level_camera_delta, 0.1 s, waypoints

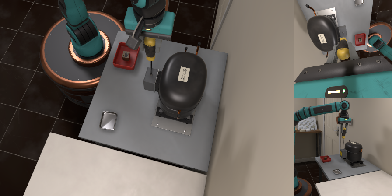R -5 547 367, 0 100 1, -98 0 18, 31. Camera 864, -2 93 37, 100 3 0

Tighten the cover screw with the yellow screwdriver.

R501505500500500500490
